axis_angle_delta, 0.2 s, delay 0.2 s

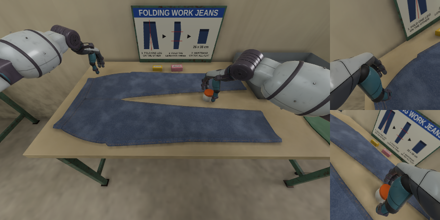R 763 -241 858, 1 1 -100, 97 25 1, 80, tips 22 7 153, 30 108 155, 6 106 154. L 978 427 881, 1 0 -100, -100 0 -1, 55, tips 21 -20 153, 30 -96 155, 6 -96 154. Base. Head 0 49. Camera 235 0 1311, 66 0 -75, 0 -100 0

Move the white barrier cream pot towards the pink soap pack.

right position: 0.0 0.0 -1.2; rotation: 0.54 -0.84 -0.02 0.1; gripper: 7.1; thumb: 0.0 0.8 0.0; index: 0.0 -0.5 0.0; middle: 0.0 -0.4 0.0
left position: 0.0 0.0 0.0; gripper: 5.6; thumb: 0.0 0.0 0.0; index: 0.0 0.1 0.0; middle: 0.0 0.1 0.0
base: 0.0 0.0 0.0
